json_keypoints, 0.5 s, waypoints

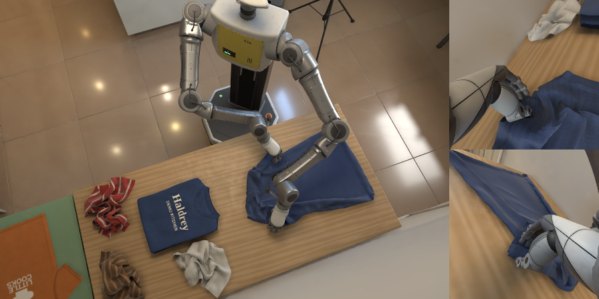R 388 327 826, 1 0 -100, 30 95 0, 32, tips 15 27 134, 25 75 135, 7 75 135, -11 75 131. L 711 461 831, 0 0 -100, -99 -15 0, 23, tips 15 -31 134, 25 -71 136, 7 -71 135, -11 -71 132. Base. Camera 993 332 2459, -30 -14 -94, -42 91 0
{"right": {"points": [387.6, 327.3, 945.7, 380.5, 301.9, 825.8, 396.1, 351.6, 825.6], "thumb": [14.6, 26.6, 134.1], "index": [25.1, 74.8, 135.4], "middle": [6.6, 74.9, 135.5], "ring": [-11.3, 75.1, 131.4]}, "left": {"points": [711.2, 460.8, 951.0, 689.4, 457.6, 831.0, 732.4, 464.0, 830.9], "thumb": [15.4, -31.2, 133.8], "index": [24.9, -71.0, 135.5], "middle": [6.5, -70.7, 135.0], "ring": [-11.3, -70.9, 131.8]}, "base": [0.0, 0.0, 0.000]}

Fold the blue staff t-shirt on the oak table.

{"right": {"points": [387.5, 327.3, 934.9, 380.6, 302.4, 815.0, 396.0, 351.4, 814.9], "thumb": [15.1, 27.4, 134.1], "index": [25.1, 73.8, 135.4], "middle": [6.6, 74.0, 135.4]}, "left": {"points": [709.4, 459.8, 940.4, 688.4, 456.4, 820.3, 731.4, 463.3, 820.5], "thumb": [15.2, -30.3, 133.9], "index": [24.4, -70.8, 134.9], "middle": [6.6, -70.8, 135.1], "ring": [-11.4, -70.8, 131.8]}, "base": [-0.2, -0.2, 0.000]}
